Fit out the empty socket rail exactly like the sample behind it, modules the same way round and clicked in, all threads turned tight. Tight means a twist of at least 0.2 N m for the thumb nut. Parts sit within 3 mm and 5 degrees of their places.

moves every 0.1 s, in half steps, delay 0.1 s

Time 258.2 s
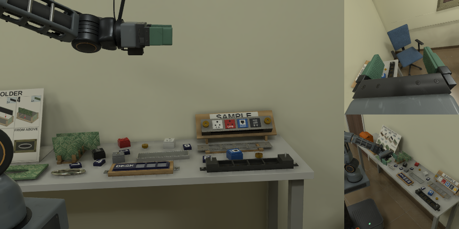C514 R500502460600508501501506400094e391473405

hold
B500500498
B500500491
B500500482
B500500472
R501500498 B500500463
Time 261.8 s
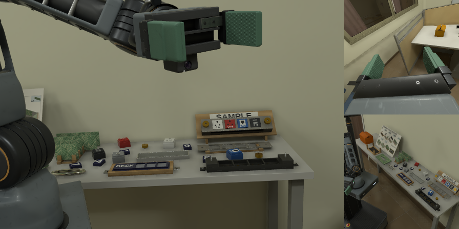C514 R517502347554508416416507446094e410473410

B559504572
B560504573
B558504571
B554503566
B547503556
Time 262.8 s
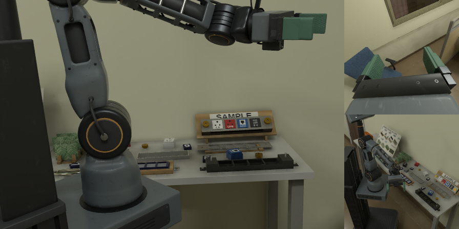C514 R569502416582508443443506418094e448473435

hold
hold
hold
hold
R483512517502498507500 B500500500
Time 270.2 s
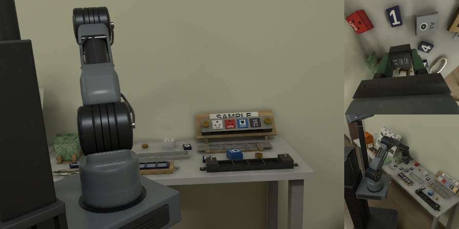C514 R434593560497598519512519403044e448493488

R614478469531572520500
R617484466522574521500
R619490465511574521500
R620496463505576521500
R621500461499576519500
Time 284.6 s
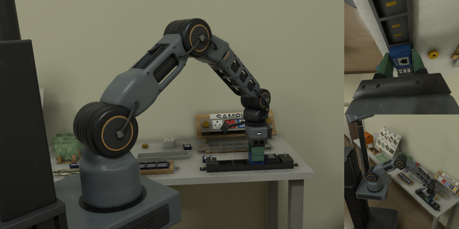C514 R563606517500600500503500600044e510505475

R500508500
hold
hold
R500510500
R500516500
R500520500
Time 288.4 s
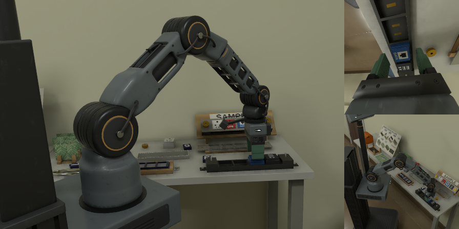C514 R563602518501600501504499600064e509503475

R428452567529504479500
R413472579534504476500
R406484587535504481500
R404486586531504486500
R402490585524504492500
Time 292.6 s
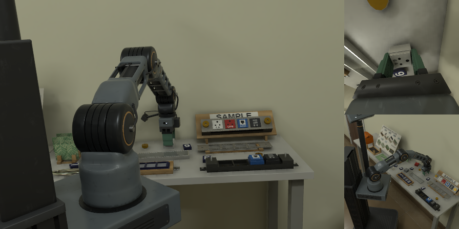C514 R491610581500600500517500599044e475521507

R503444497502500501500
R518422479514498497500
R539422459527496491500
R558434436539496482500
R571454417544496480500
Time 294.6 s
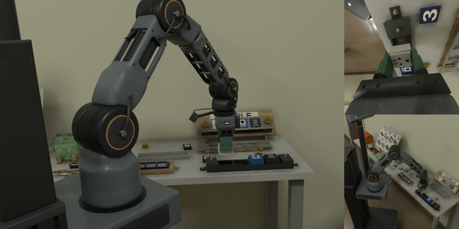C514 R538596518500600500503500600044e495490472

R498520499
R497538501
R497540501
R497528501
R498520499
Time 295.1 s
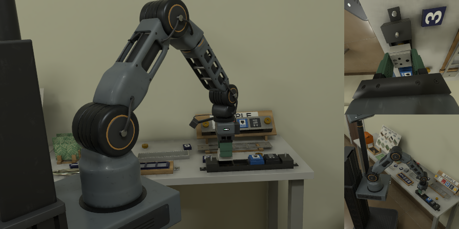C514 R538602518500600500503500600044e497492474

R502514501
R504512500
R504510500
R503510499
R500508500
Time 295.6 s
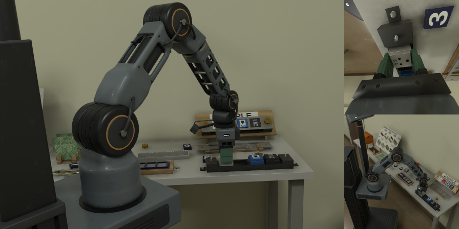C514 R539606518500600500503500600044e498495476

R500506500
R500506500
hold
hold
R500510500
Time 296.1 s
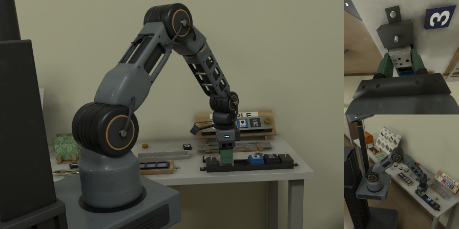C514 R539607518500600500503500600044e499495476

R500516500
R500520500
R500522500
R500520500
hold
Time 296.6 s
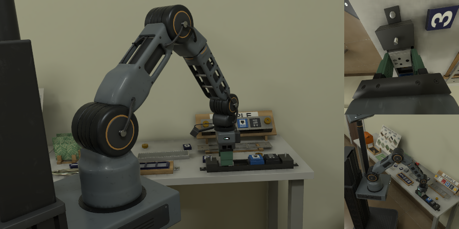C514 R539609518500600500503500600044e499496477

hold
R500506500
R500500500
R500498500
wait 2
R500500500500500500510
R500500500500500500520
hold
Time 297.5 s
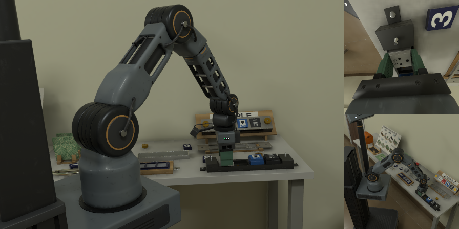C514 R539609518500600500503500600044e499496477

hold
hold
hold
hold
R500476500
R497450503
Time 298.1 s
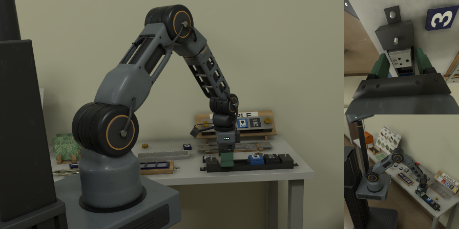C514 R538608518500600500503500600064e498495476

R476436519508498496500
R451440540518494492500
R426456562528492487500
R411472574531490486503
R404484580531488486500
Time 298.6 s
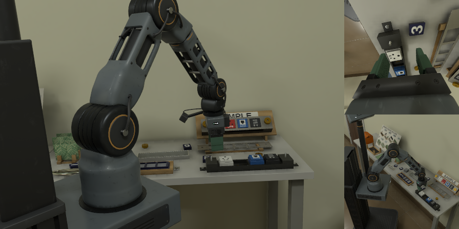C514 R529595526506599512500488599064e488487472

R402486581531488486500
R401490578525490490500
R399492578521490495503
R396496579516488497500
R397498577510488502500
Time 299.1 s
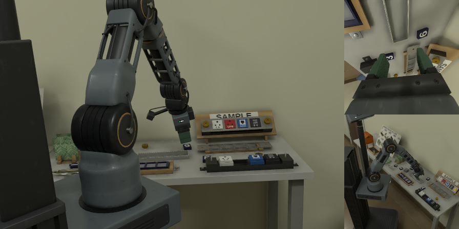C514 R503592546513592536488465593067e475483474

R397502577507488505500
R397504577504488506500
R395504576504488506500
R396504574504488508500
R396504574504488508500
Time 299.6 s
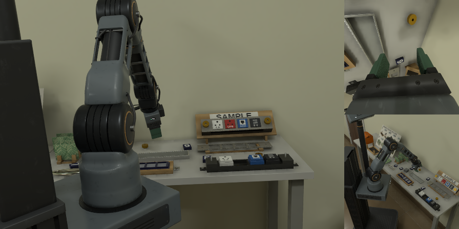C514 R473592568506590543478459589067e464490486

R398506575502488507500
R402514575492488504500
R412526570478488502500
R438538554463490501500
R463546536452494497500
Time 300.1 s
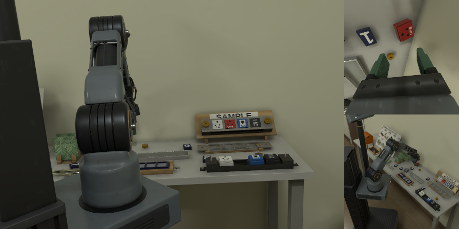C514 R450595586498593537471464589067e456501497

R482544521453496495500
R491536512461496496500
R498522506473498498500
hold
R500502500
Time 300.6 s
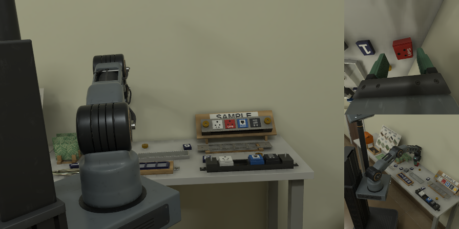C514 R444605591500600500467500594067e452529511

hold
hold
R500512500500496500500
R499524497500494500500
R499530497
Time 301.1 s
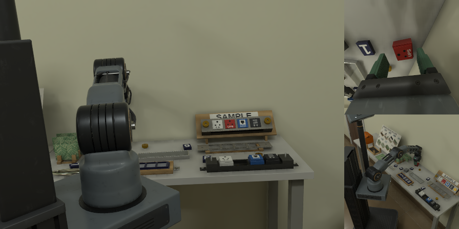C514 R444605591500600500466500594067e452529511

R500524500
R500514500
hold
hold
hold
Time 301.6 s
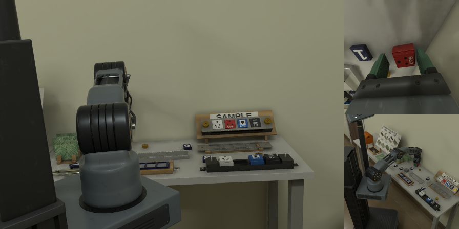C514 R444611591500600500465500594067e452531512

R500498500500500500460
R500498500500500500460
R500500500500500500460
hold
hold
hold
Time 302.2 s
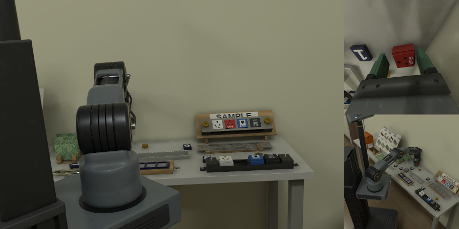C514 R444610591500600500465500594062e452531512

R500500500500500500460
R500500500500500500460
R501500498500500500460
R501500498500500500490
R502500501500500500490
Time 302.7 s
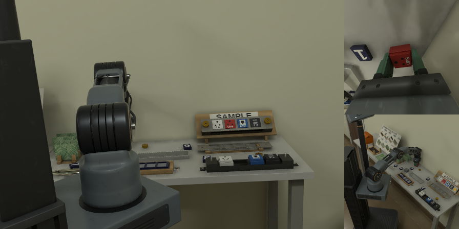C514 R444610591500600500465500594044e452531512

R502500501500500500490
hold
hold
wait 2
R500472500
R503444499502498501500
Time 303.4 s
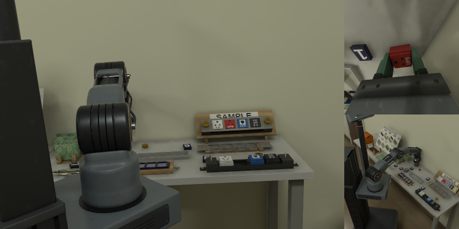C514 R444609591500600500465500594044e452530512

R521422489513484499500
R543422475525468496500
R568436461538454490500
R582458451544442484500
R594472441538434478500
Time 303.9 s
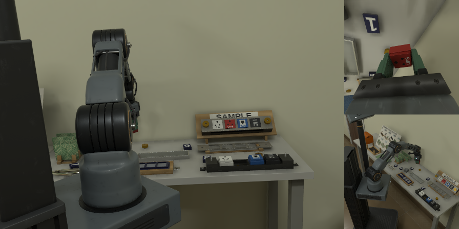C514 R455593585502597522441483579044e456507502

R601478435531430469500
R607486431518430462500
R608494427505430457500
R611498426493430455500
R611502424487430455500
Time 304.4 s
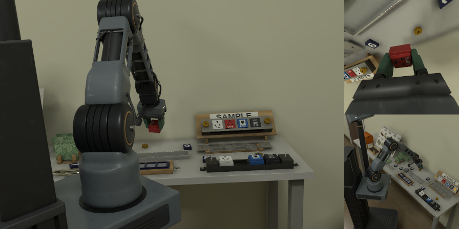C514 R482588568508590543403497523044e467488484

R611502424484432456500
R611502424482432455500
R611502426480430456500
R611502426477430458500
R609506425475432465500
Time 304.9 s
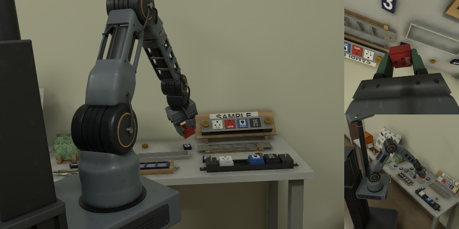C514 R511588548518591539415534459044e476484474

R602510425469434474500
R599516428464434482500
R597522429460432494500
R592526430456432503500
R585528431455436511500
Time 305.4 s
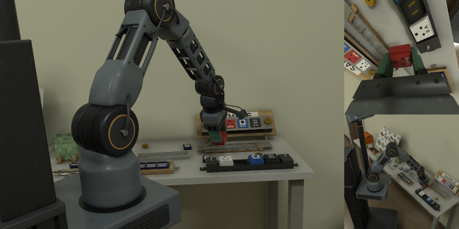C514 R538592528513597521463525410044e488485470

R568524444463448514500
R548518462474464512500
R527510480486480508500
R509504493
hold
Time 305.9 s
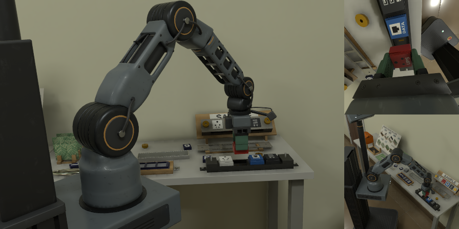C514 R551596517500600501496501400044e501494473

R500500500
hold
hold
R502518501
R504536501
R504540501
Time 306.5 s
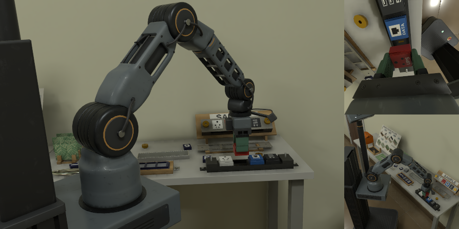C514 R551599517500600500496500400044e502495473

R503530499
R500520500500498500500
R498514499
R496510500
R494510500
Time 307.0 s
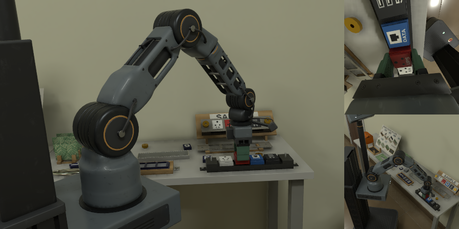C514 R552605517500600500497500400044e504499475

R497510501
R500510500
hold
hold
hold
R500510500
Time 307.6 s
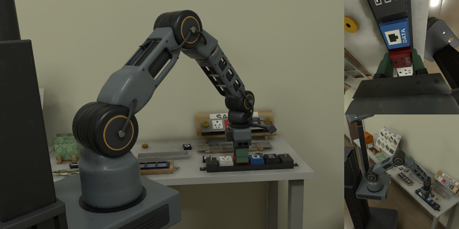C514 R551607517500600500497500400044e505499476

R500516500
R500520500
R500522500
R500522500
hold
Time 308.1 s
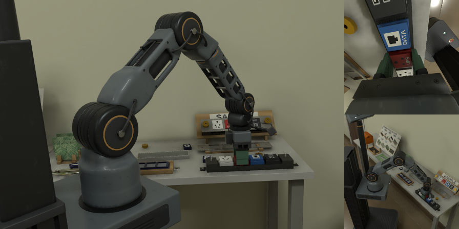C514 R551609517500600500497500400044e505500476

hold
R500506500
R500500500
R500498500
hold
hold
R500500500500500500510
R500500500500500500520
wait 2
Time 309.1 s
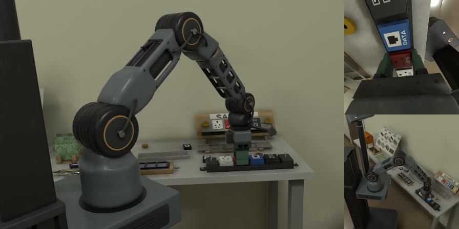C514 R551609517499600500497500400044e505500476

hold
hold
hold
hold
hold
R500476500
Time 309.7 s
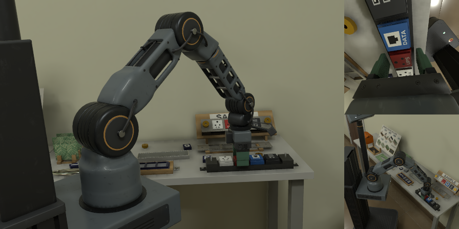C514 R551609517500600500497500400064e505500476

R501452503501500496500
R501428520510500489500
R503418544522500480504
R506424577534500470500
R507444603538500465500
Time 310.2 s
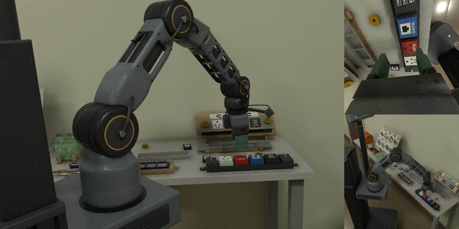C514 R552591526514598515498515401064e497491472

R506466617531500475500
R504486621519500488500
R503516612503500503500
R503544595487500517500
R505568568471500526500
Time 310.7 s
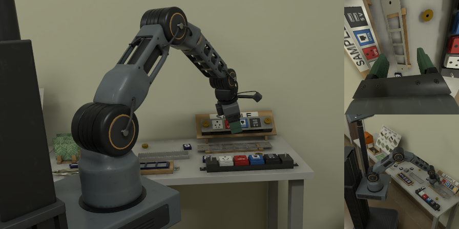C514 R553591556520595525499526403068e498502485

R504578540464500529500
R504568518467500526500
R502550507476500519500
R502526501488500510500
R500510500
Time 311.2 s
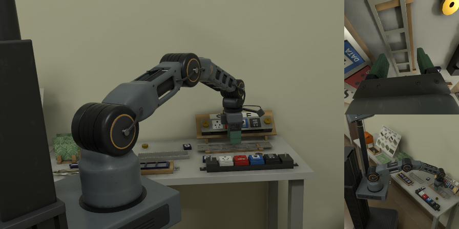C514 R554605561501600501496501400068e505527496

hold
hold
R500514504
R499528508
R497536508
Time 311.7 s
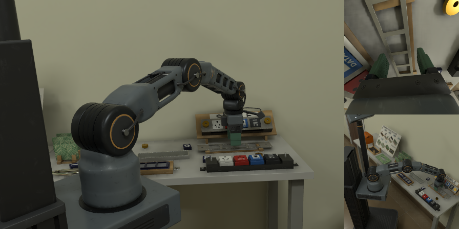C514 R554608562500600500496500400068e505530497

R499530504
R500518500
hold
hold
hold
hold
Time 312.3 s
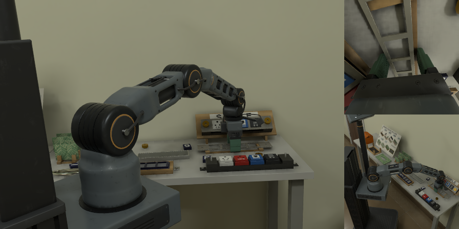C514 R553613562500600500496500400068e506535498

R500500500500500500460
R500500500500500500460
R500500500500500500460
hold
R501500498500500500460
R501500498500500500490
R500500500500500500490
R500500500500500500490
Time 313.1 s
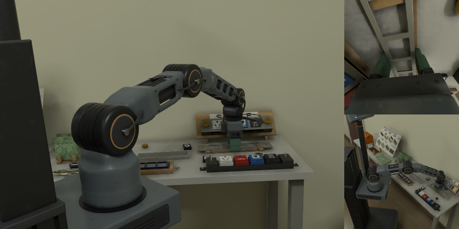C514 R553613562500600500496500400058e506535498

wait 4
R500476500
R500452496
R502432477
R505432453
R508454420
